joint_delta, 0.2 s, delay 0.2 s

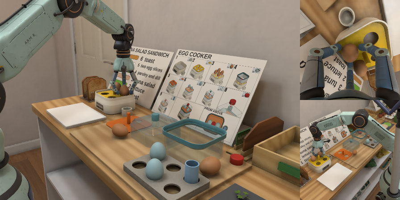R joints -25 41 66 -3 65 -93, 555 262 88, 0 1 -100, -48 88 1, 48, tips 0 -32 146, 28 16 146, -28 16 146. Torso joints 280. Base. Camera -43 -716 395, 58 76 -30, 80 -60 0

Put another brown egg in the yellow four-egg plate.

R500478479501543498501t500500500i500501500m500500500
